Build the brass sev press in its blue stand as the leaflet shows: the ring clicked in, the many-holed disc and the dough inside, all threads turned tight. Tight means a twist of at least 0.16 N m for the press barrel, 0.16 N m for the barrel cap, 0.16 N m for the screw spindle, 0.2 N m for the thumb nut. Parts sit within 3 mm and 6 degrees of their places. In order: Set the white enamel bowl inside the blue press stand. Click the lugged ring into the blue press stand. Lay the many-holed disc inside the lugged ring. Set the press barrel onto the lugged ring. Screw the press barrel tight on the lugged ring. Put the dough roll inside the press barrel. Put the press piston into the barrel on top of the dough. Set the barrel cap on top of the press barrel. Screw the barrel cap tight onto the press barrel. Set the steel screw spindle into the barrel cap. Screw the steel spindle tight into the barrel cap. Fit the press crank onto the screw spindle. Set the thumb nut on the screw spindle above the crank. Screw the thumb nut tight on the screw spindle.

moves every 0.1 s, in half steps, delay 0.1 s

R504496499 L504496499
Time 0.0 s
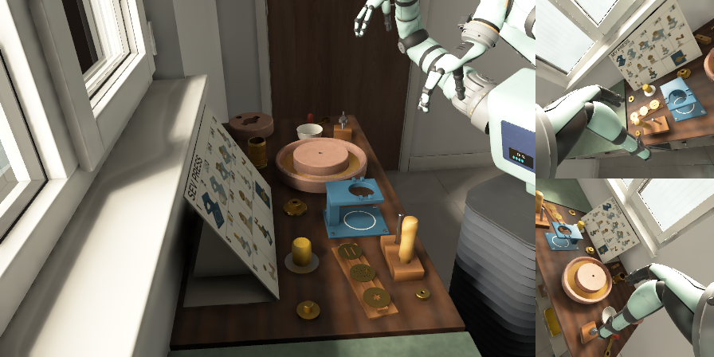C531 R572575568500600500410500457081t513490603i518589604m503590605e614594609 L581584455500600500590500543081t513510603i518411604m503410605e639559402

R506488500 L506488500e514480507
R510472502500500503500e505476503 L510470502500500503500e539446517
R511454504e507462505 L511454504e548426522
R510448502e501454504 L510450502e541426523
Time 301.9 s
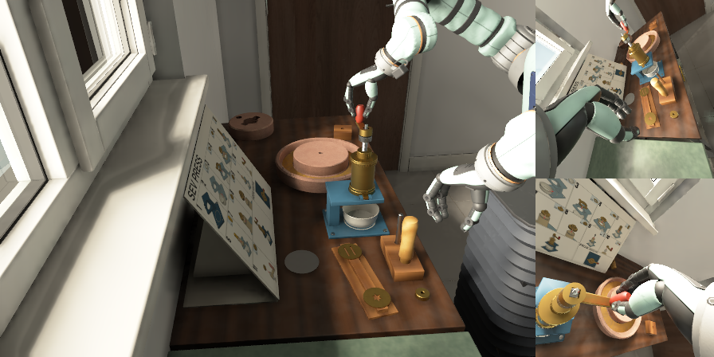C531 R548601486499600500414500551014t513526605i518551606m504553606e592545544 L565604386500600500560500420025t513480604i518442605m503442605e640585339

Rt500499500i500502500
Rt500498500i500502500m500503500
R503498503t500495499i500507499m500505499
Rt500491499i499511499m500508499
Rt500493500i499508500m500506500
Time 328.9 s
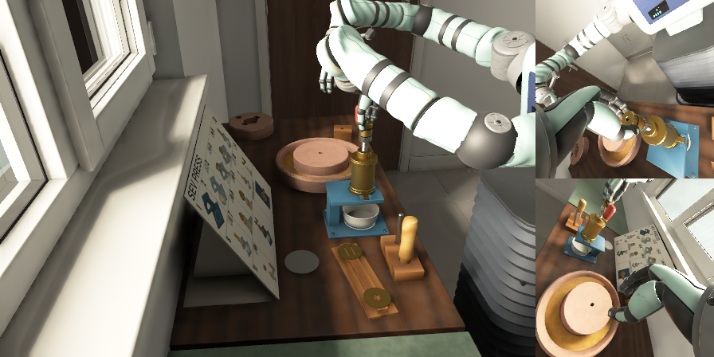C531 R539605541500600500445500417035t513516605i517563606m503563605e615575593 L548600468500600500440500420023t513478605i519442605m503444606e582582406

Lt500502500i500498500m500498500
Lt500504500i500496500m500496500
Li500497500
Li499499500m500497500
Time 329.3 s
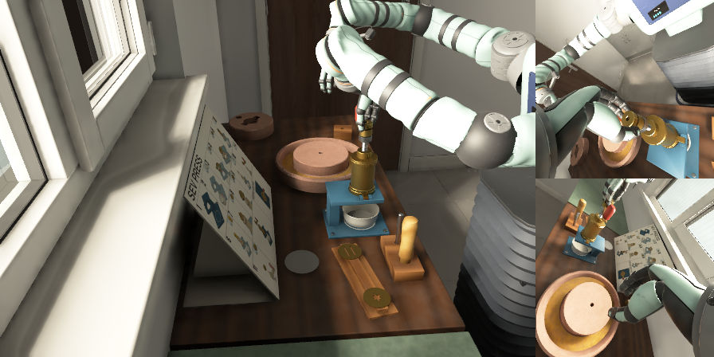C531 R539605541500600500445500417035t513516605i517563606m503563605e615575593 L548600469500600500439500420029t513481604i519439605m503441606e582582407

L503498497i499501500m501499500
hold
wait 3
L503496497500472500500
L503498497500440500500
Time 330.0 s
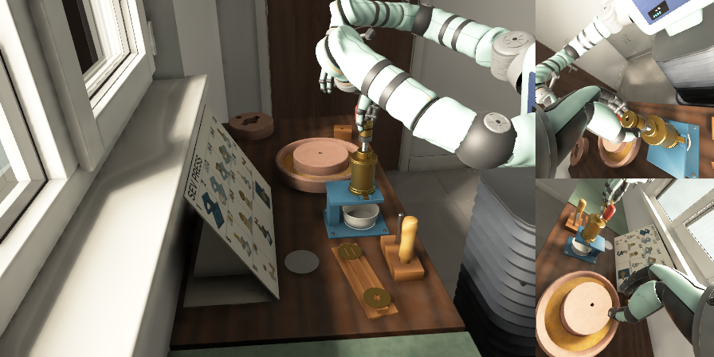C531 R539605541500600500445500417035t513516605i517563606m503563605e615575593 L548600469500600500439500420031t513482604i518439605m504439606e582582407

L505496496500416500500e511528437
L503496495501402502500t499500500
L503496497501394502500
L504498499501392502500
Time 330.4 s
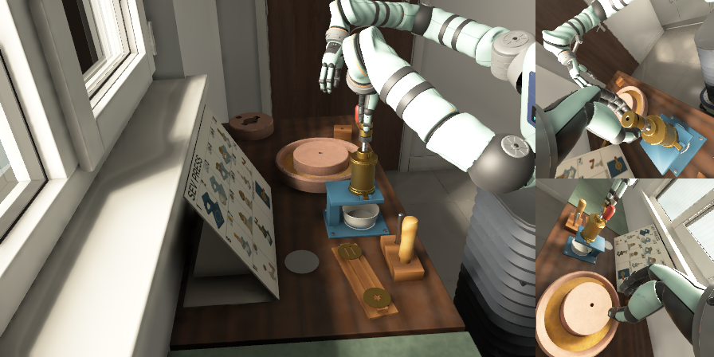C531 R539605541500600500445500417035t513516605i517563606m503563605e615574593 L548600468500600499494499400031t513482604i518439605m504439606e584586393

L503496500501392502500
L503496500501392502500e508452488
L503496500501392502500
L502496499501394502500
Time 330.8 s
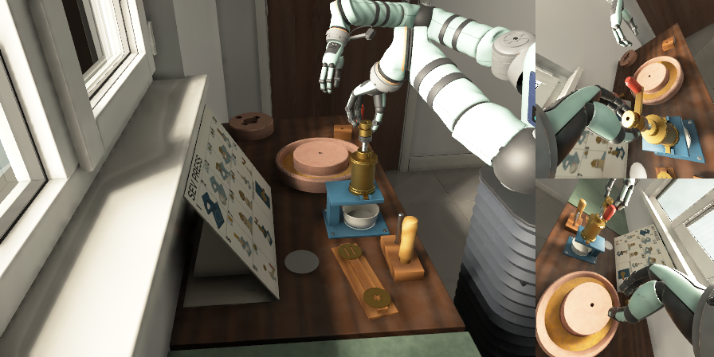C531 R539605541500600500445500417035t513516605i517563606m503563605e615574593 L548601469500600499569499427031t512482604i518439605m504439606e587578385

L503496497501394502500
L504496499500392500500
L503494500500390500500
L502494499498392501500t500497500i500503500m500504500
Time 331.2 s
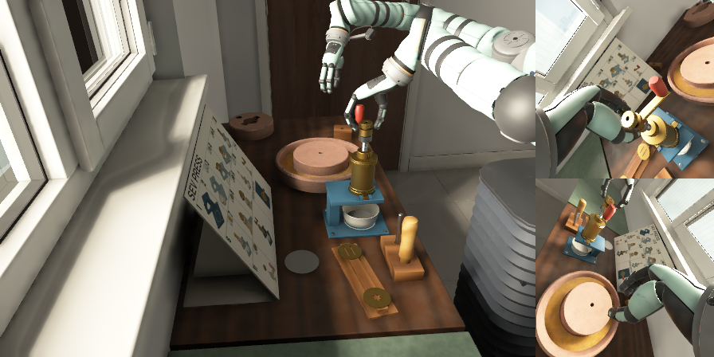C531 R539605541500600500445500417035t513516605i517563606m503563605e615575593 L548601469501600500600499499031t512482604i518439605m504439606e588561395

L502496499498398501500t500495500i500505500m500506500
L503494497498410501500t500495500i500505500
L503492497498444501500t500499500i500501500m500501500
L503494497500484500500t501492498i500504499m500502499
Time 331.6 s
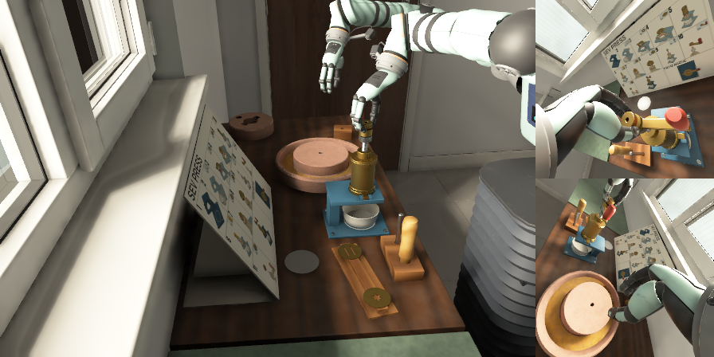C531 R539605542500600500445500417035t513516605i517563606m503563605e615575593 L548601469500600500573500568024t512480605i518443605m504444606e593545415

L503498497500524500500t503482495i499510497m500505498e489518478
L502498496499556498500t503478492i499514495m500507496
L502498496499582498500t502480493m500506497
L503498497500600500500t501480493i500514495m500506498e473582405
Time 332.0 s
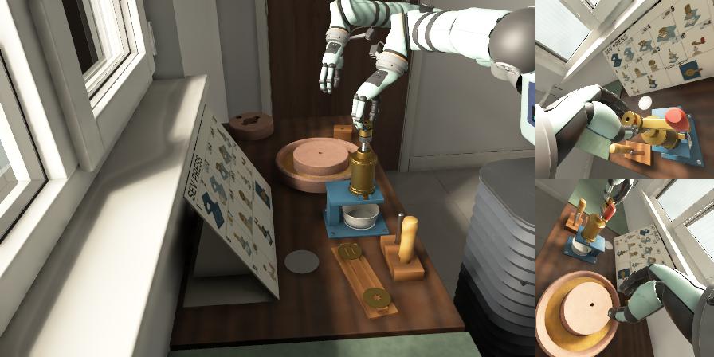C531 R539605541500600500445500417035t513516605i517563606m503563605e615575593 L548600469500600500581500559020t513477604i517444605m503446605e592547412

L503498497502608499500t501479493
L502496496502608499500
L503496497503608500500t500481494i500514496
L503498497501610502500t500483495i499512497m501505499
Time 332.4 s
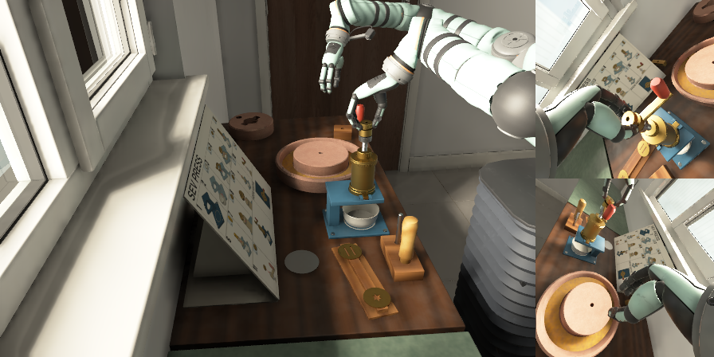C531 R539605541500600500445500417035t513516605i517563606m503563605e615575593 L548601469501600499599499486019t513477604i518444605m503446605e588565393

L503498497500610500500t500485495i499511497m501504498
L500498497502608499500t500486496i499510497m501504498
L500498497502608499500t499488497i500509498
L502498496502608499500t499489497m500504499
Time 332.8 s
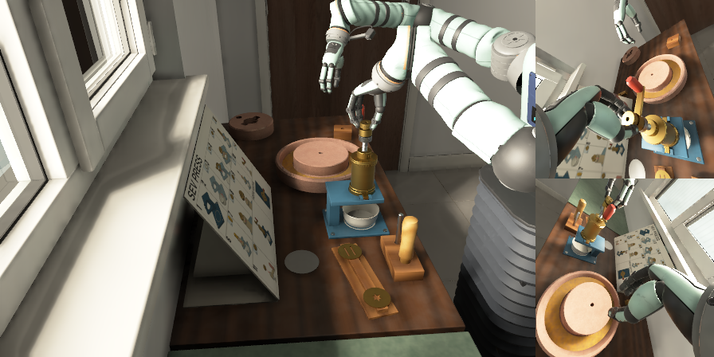C531 R539605541500600500445500417035t513516605i517563606m503563605e615575593 L548601469500600499557499418020t513477604i518444605m504445605e587581385

L503498497502608499500e480528560
L502496499502608499500t499490497i499510497
L502498499502604499500
L503498497500592500500t499493498i500507498m500503499
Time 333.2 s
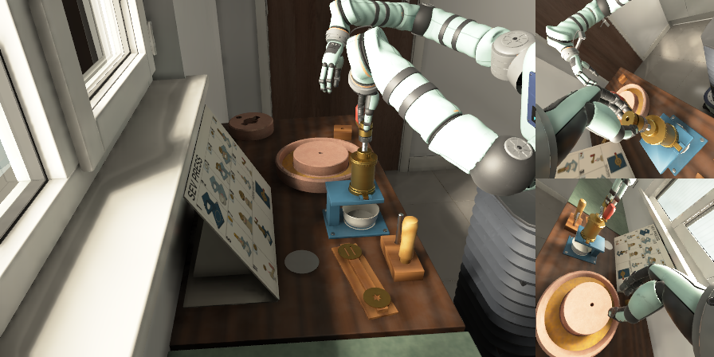C531 R539605541500600500445500417035t513516605i517563606m503563605e615574593 L548600469500600499479499402020t512477604i518443606m503445605e584586396

L503496497500554500500t500497500i500502500m500501500
L503496497498518501500t501500500i500499500m500499500
Lt500501500i500498500m500498500
Lt500501500i500498500m500498500
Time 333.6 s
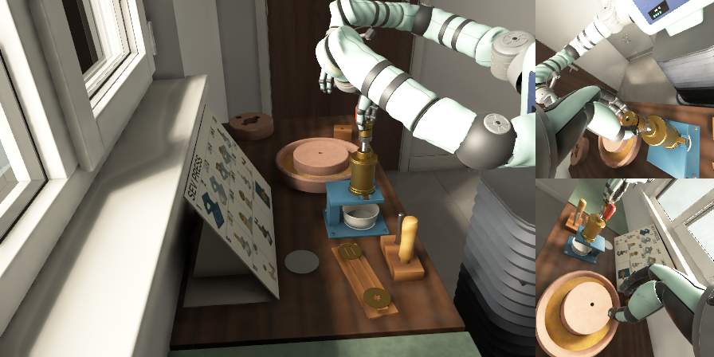C531 R539605542500600500445500417035t513516605i517563606m503563605e615574593 L548600469500600500439500420022t512478604i518442606m503444605e582582407

L503498497t500502500i500498500m500498500
Lt500503500i500497500m500496500
Lt500503500
hold
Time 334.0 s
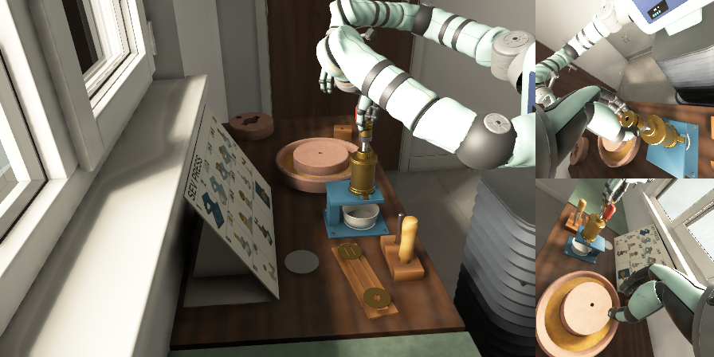C531 R539605541500600500445500417035t513516605i517563606m503563605e615574593 L548601468500600499440499420028t512480604i518439606m503440606e582582407

Lt500502500
Li500501500
hold
L503496497500496500500
L503496497500472500500
L503498497500444500500
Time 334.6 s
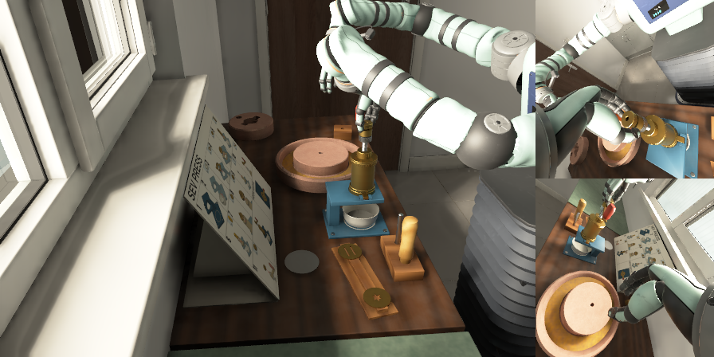C531 R539605541500600500445500417035t513516605i517563606m503563605e615574593 L548601468500600499441499420031t512482604i518439606m503438606e582582407

L503498497501418502500
L503496497501402502500
L503496497503394500500
L503498497503392500500e518486447
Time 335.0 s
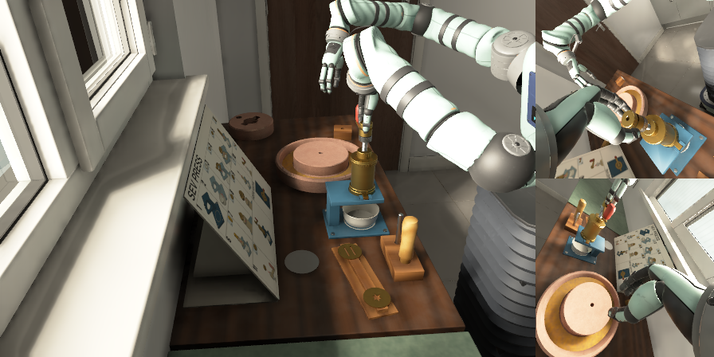C531 R539605541500600500445500417035t513516605i517563606m503563605e615574593 L548601468500600499494499400031t512482604i518439606m503438606e584585393

L504498499501392502500
L503496500501392502500
L503496500501392502500
L503496500501394502500
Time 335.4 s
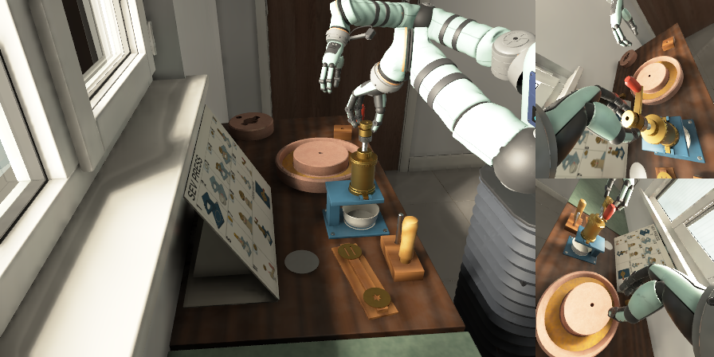C531 R539605541500600500445500417035t513516605i517563606m503563605e615574593 L548601469500600499569499427031t512482604i518439606m503438606e588577385

L503496500500392500500
L502496499500392500500
L502496499500392500500
L503496497498394501500t500498501i500504500m500503500
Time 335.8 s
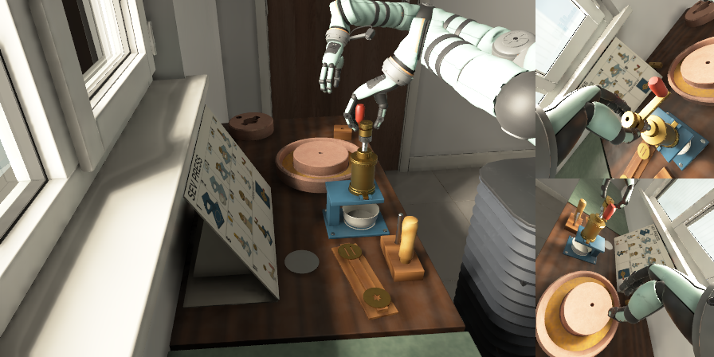C531 R539605541500600500445500417035t513516605i517563606m503563605e615574593 L548601469501600500600499500031t512482604i518439606m503438606e588560395

L503494497498398501500t500495501i500506500m500506500e517438605
L503494497498408501500t500495500
L504494499498444501500t501495499i500503499m500501499
L503494500500484500500t502489497i499507498m500502499
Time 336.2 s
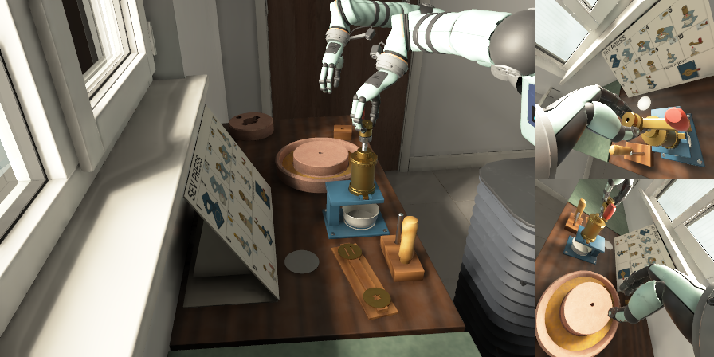C531 R539605542500600500445500417035t513516605i517563606m503563605e615575593 L548601469500600500573500568024t512480605i518444606m503443606e593545415

L503496497500524500500t502485496i499510497m500503499
L503496495500556500500t502483494i499513496m500504498
L502498496499582498500t502482494i500513495m500504498e474558419
L503498497500600500500t500481494i500515495m501505498
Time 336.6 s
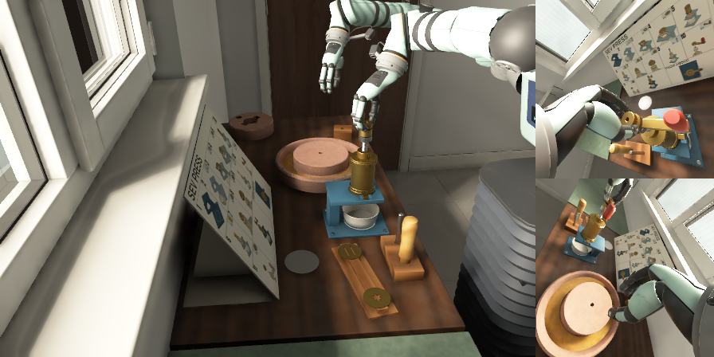C531 R539605541500600500445500417035t513516605i517563606m503563605e615575593 L548601469500600500581500559020t513477604i518444605m503445605e592546412

L502496496502608499500
L502496496502610499500
L503496497500610500500t501482494i498513496m500504499
L502496496501608502500t500483495i498512496
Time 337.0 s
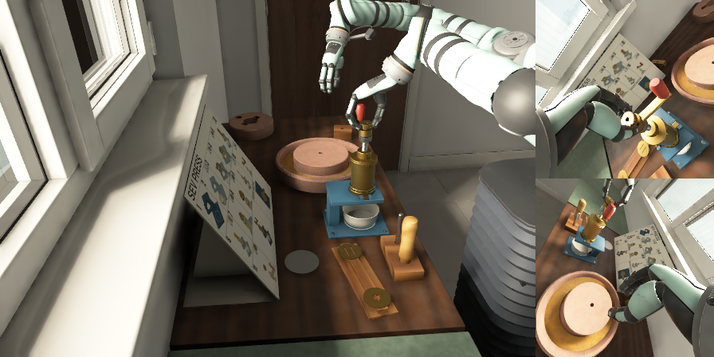C531 R539605541500600500445500417035t513516605i517563606m503563605e615575593 L548601469501600499599499485019t513477604i519445605m504445604e588564392

L502496496503608500500t500485495m500503499e498586470
L502496496502608499500t500486496i499511497
L502496496502608499500i500510497
L502496496503610500500t500487496i500511497
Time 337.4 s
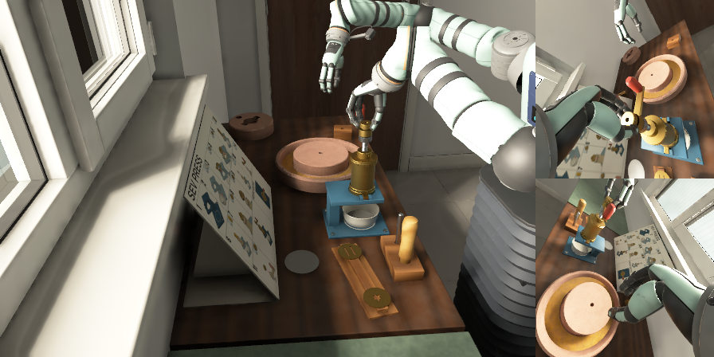C531 R539605541500600500445500417035t513516605i517563606m503563605e615574593 L548601469500600499557499418020t513477604i518444605m504445604e587580385

L500496497503610500500t499488497m500503499
L500496497502608499500i499511497
L503496497500604500500t499489497
L502496499501592502500t499492498i499508498m500502499
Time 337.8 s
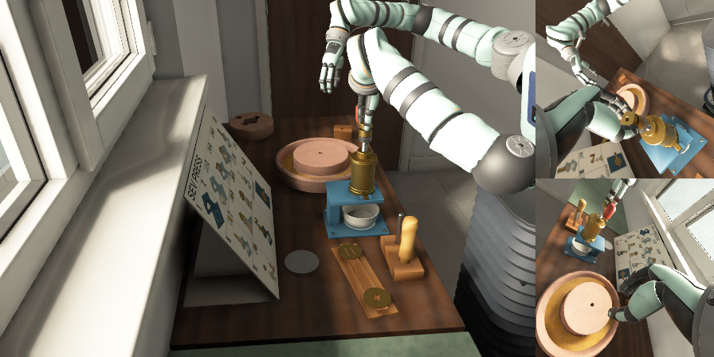C531 R539605541500600500445500417035t513516605i517563606m503563605e615574593 L548601469500600499480499402020t513477604i519444606m503445605e584585396

L502496499501556502500t500497500i500503500m500501500
L503496497500522500500t500501500i500499500m500499500
Lt500501500i500499500
Lt500502500i500498500m500498500
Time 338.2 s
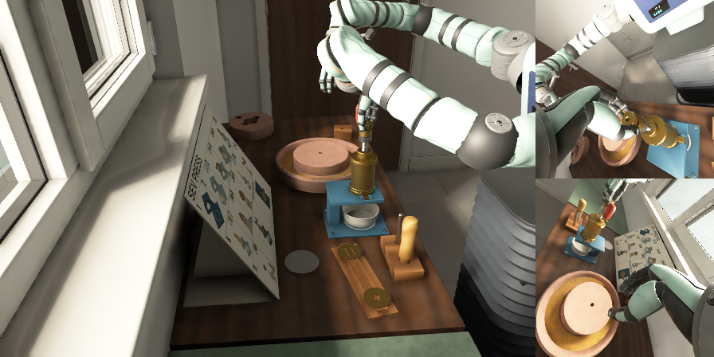C531 R539605541500600500445500417035t513516605i517563606m503563605e615574593 L548601469500600500440500420022t513478605i518443606m503444605e582582406

Lt500502500i500498500m500498500
L503498497t500503500i500497500m500496500
Lm500498500
Lt500502500m500498500
Lt500502500
Li499500499
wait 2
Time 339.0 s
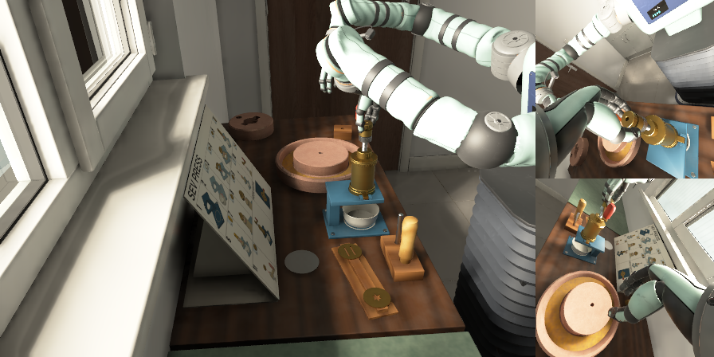C531 R539605541500600500445500417035t513516605i517563606m503563605e615574593 L548601468500600500439500421031t513482605i518439605m503439605e582582407

hold
L503496497500472500500
L503496497500440500500
L502496496501416502500e510528435
L503496497501400502500
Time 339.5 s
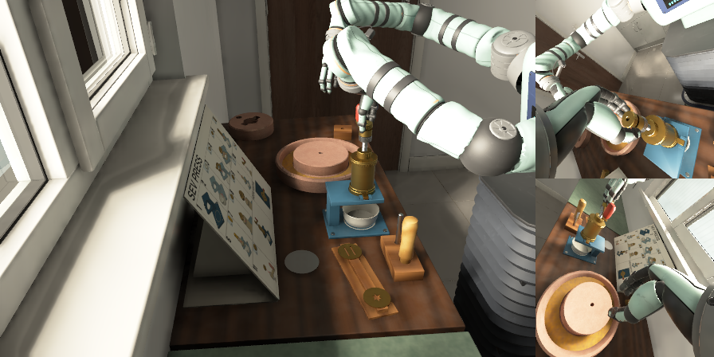C531 R539605542500600500445500417035t513516605i517563606m503563605e615574593 L548601469500600499458499409031t513482605i518439605m503439605e583583401

L503498497501394502500
L503496497503392500500
L504496499503392500500
L504496499501392502500e509452486
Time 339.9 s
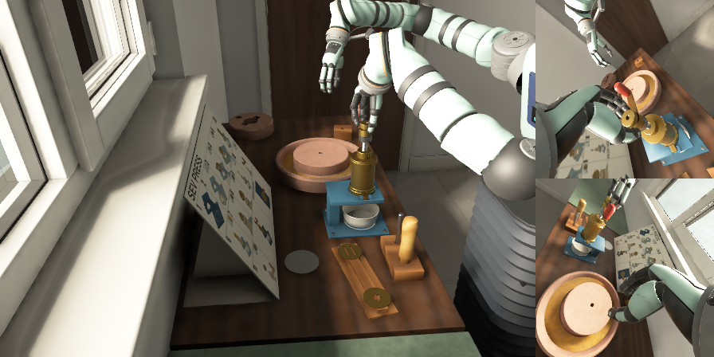C531 R539605541500600500445500417035t513516605i517563606m503563605e615575593 L548601468500600499534499406031t513483605i518439605m503439605e586583387

L503496500501392502500
L503496500501392502500
L503496500500394500500
L503496500500394500500
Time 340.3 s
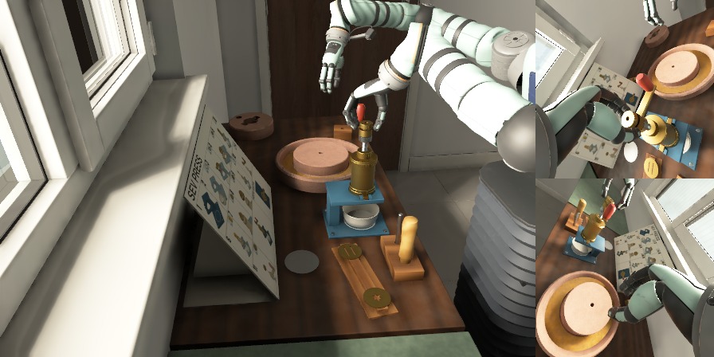C531 R539605541500600500445500417035t513516605i517563606m503563605e615575593 L548601469500600500592500460031t513483605i518439605m503439605e588569388

L502494499498392501500
L502494499498392501500t500497500i500502500m500502500
L503494497498396501500t500495500i500504500m500504500
L503494497498408501500t500495500m500504500
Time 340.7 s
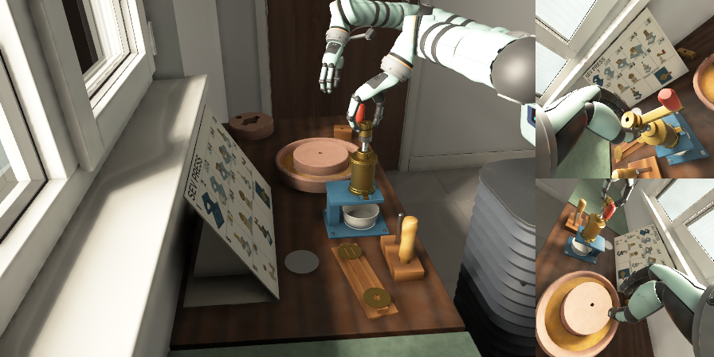C531 R539605541500600500445500417035t513516605i517563606m503563605e615575593 L548601469501600501592499539030t513482605i518439605m503440605e590551405

L503494497498444501500t500496500i500504500m500504500
L503494497498486501500t500496499i500501500m501500500
L502496496500526500500t501486496i500507498m500503499
L502498496499556498500t502479493i500512496m500505498e478538445
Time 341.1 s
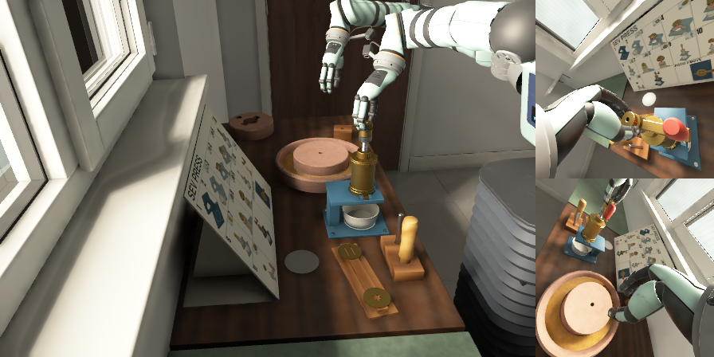C531 R539605542500600500445500417035t513516605i517563606m503563605e615575593 L548601469499600500568501574023t513479605i518443605m503444605e594544418

L502498496499582498500t502478492i500512496
L502498496502600499500t502477492i499513496m500506498
L502498496502608499500t502476490i499514495m501507497
L502496496500608500500i499515495
